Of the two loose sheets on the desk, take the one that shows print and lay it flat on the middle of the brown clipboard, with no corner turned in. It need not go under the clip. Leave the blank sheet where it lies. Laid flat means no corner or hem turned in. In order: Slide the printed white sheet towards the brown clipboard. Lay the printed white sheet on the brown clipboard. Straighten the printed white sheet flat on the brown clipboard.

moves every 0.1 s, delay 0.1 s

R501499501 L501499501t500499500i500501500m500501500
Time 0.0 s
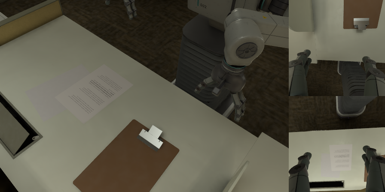C551 R481633472500600500573500432126t500425646i512574647m488574647e474590568 L561647360500600500427500569126t500575645i512426647m488426647e656603378

R500502499t500506500i500494500m500494500 L500502505501500501500t500494500i500506500m500506500
R499506496t500512500i500489500m500489500 L500507511503499504500t500488500i500512500m500512500
R498512491t500511500i500489500m500489500 L498514518507499507500t500488500i500512500m500512500
R498518487t500510499i500490499m500490499 L495519524510499511500t500490500i500511500m500511500
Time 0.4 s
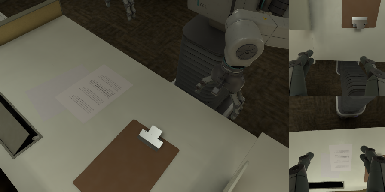C551 R481636470500600500573500432111t500435646i512564647m488564647e473590566 L561650364495600505427493568110t500564646i512437647m488437647e658606378

R497522485t500507500i500489500m500489500 L491523526513499513500t500493500i500511500m500511500
R497523484500500500500t500506500i500489500m500489500 L489524525514499514500t500495500i500511500m500511500
R497523484t500505500i500488500m500488500 L488524523514499514500t500495500i500511500m500511500
R497522485t500506500i500489500m500489500e498501482 L489523522513499514500t500494500i500511500m500511500
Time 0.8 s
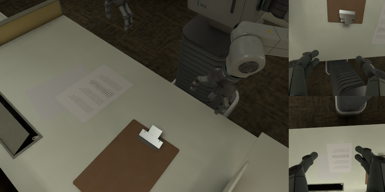C551 R479646463500600501573500432091t500443646i512551647m488551647e471592560 L556661375477594523430467563090t500557646i512450647m488450647e665612379

R496522485t500507500i500489500m500489500 L491524523513499515500t500493500i500511500m500511500e515514503
R497522485500500500500t500508500i500488500m500488500 L493525524513498515500t500492500i500511500m500511500
R497522485t500509500i500488500m500488500 L496524526513498514500t500491500i500512500m500512500
R497524485t500509500i500489500m500489500 L499527529514497514500t500491500i500512500m500512500
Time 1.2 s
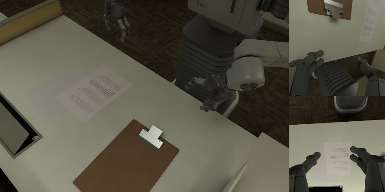C551 R477656457501600501573500432069t500452646i512537647m488537647e471593553 L552671385459582539437443553069t500548646i512462647m488462647e672618380

R496524485t500509500i500495500m500495500 L501525532513497514500t500491500i500512500m500512500
R497523485t500509500i500496500m500496500 L504523535512497513500t500491500i500506500m500506500
R497522486t500511500 L506520536512497512500t500489500i500506500m500506500
R497523486t500503499i500496499m500496499 L508518537511497512500t500488500i500504500m500504500
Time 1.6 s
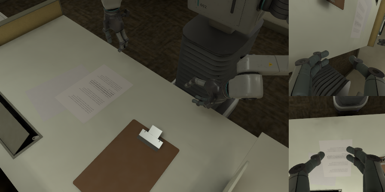C551 R476666450501600501573500432052t500463646i512531647m488531647e470597546 L553681399443565551447424538047t500537646i512472647m488472647e681625384

R496523486t500511498i500489498m500489498e500506481 L508516537510497511500t500488500
R497524485t500504500i500499500m500499500 L509515540510497511500t500493498i500507498m500507498
R497522485t500509498i500495499m500495499 L508514539510496511500t500497500i500501500m500501500
R497524486t500499501i500505501m500505501 L509514540510496511500t500498500
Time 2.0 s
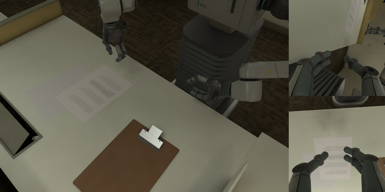C551 R474676444501600501573500432039t500471645i512526646m488526646e469600539 L557687414432547556459412524031t500526645i512478646m488478646e688628388

R497523486 L507514539509495511500
R496524486 L506516540508493512500
R497519488 L504515531506492511500
R498514492499500501500e502505488 L502513520503493507500
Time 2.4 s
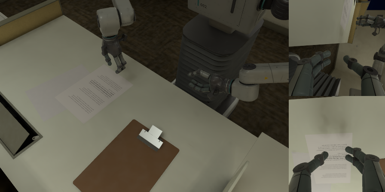C551 R473686438501600502573500432043t500469646i512530647m488530647e469604532 L559693429421529553471405510031t500525646i512476647m488476647e691632390

R499509495 L500510511501494505500
R499507496 L500509510500495504500
R500508496 L500510510500495504500
R500508496 L500510509500494504500
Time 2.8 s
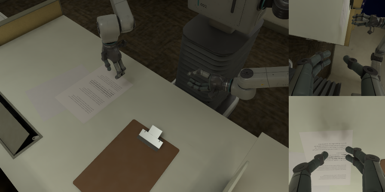C551 R472690436500600501573501432044t500469646i512530647m488530647e470605529 L559698433415524547477403507031t500525646i512476647m488476647e691637391

R499509496 L502511507500493503500
R498510495499500500500 L504513505499491502500
R499511495 L505513504498491501500
R499513495 L506514504498490500500
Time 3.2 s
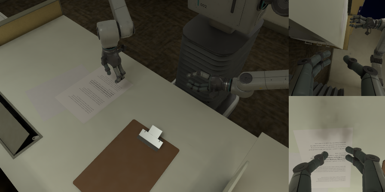C551 R471694433500600500573500432044t500469646i512530647m488530647e470608526 L560703434409521537479402505031t500525646i512476647m488476647e695645396

R499515496 L510513502498489499500
R500517498e502507491 L514513500498488498500
R500513500 L514510499498490497500
R500508501 L512506500498493497500
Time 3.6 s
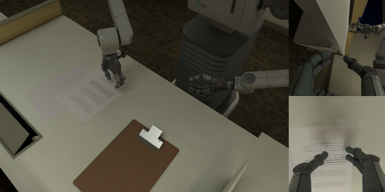C551 R471701432500600500573500432044t500469646i512530647m488530647e471611524 L564709434406525522476403505031t500525646i512476647m488476647e702649405

R500504501
L503500501
R500499501
hold
hold
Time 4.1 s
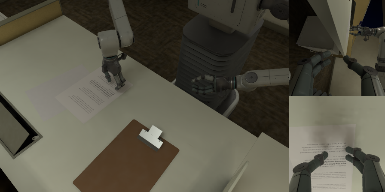C551 R471702432500600500573500432044t500469646i512530647m488530647e471611523 L566710433405526519474403505031t500525646i512476647m488476647e704649406

hold
R501498502 L502498502
R501497502 L502497502
R500497502
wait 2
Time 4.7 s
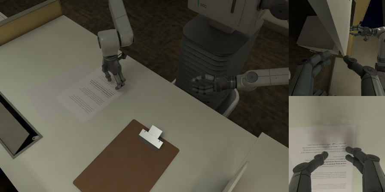C551 R471702432500600500573500432044t500469646i512530647m488530647e471611524 L566709434405526519474403505031t500525646i512476647m488476647e704649406

hold
R500503501
R500510501
R500514501
R500512500
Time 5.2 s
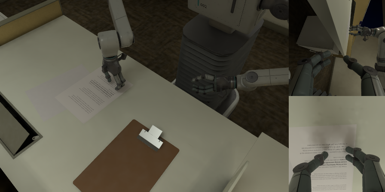C551 R471705432500600500573500432044t500469646i512530647m488530647e471613523 L566709434405526519474403505031t500525646i512476647m488476647e704649406

R500508500
R500505501
R503505501500502500500
R508505500500506500500 L500499501
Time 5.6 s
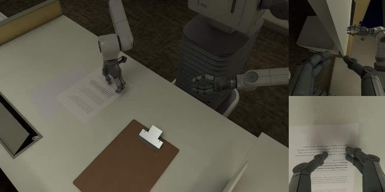C551 R471707432500600500573500432044t500469646i512529646m488529646e471614522 L566709434405526519474403505031t500525646i512476647m488476647e704649406

R515504498501511499500
R522504496501515499500t500501500
R527503494500518499500i500502501
R529503494500520500500m500503501
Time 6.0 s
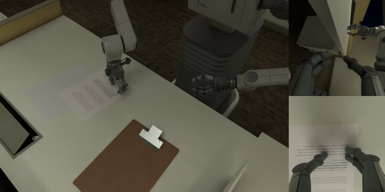C551 R477707429500600500560500420044t500468646i512528646m488528646e472614520 L566709434405526519474403505031t500525646i512476647m488476647e704649406

R527503494500520500500t500502500i500503501
R527503494500520499500
R528503494500520499500
R528503495500519500500i500503501
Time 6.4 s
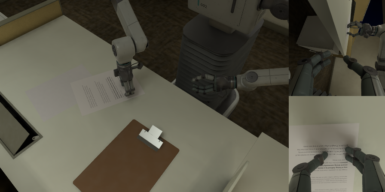C551 R487707426500600500536500407044t500469646i512529646m488529647e473614515 L566709434405526519474403505031t500525646i512476647m488476647e704649406

R528503495500520500500m500503501
R528503494500520499500
R528503494500520499500m500503500
R528503494501520500500
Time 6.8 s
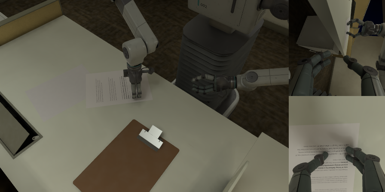C551 R498707423500600499509499400044t500469645i512530647m488530647e476615511 L566709434405526519474403505031t500525646i512476647m488476647e704649406

R528503494501520500500m500502500
R528503494500520499500
R527503495500519499500
R528503494500520499500
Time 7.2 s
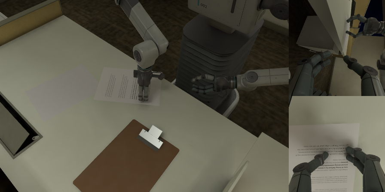C551 R509707419500600499481499402044t500470645i512531647m488531647e479615505 L566709434405526519474403505031t500525646i512476647m488476647e704649406

R527503494501520500500t500499499
R527503494501520500500t500499500m500500501
R527503494500520500500
R527502495500519499500m500499500
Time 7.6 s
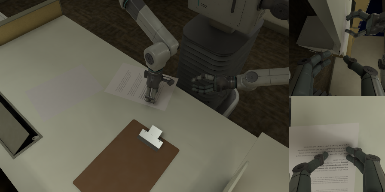C551 R519707416499600500455499411045t500469645i512531647m488532647e483616499 L566709434405526519474403505031t500525646i512476647m488476647e704649406

R525502496501517499500
R519503497501514499500i500501500
R513503499501509499500m500498500
R507502501i500501500
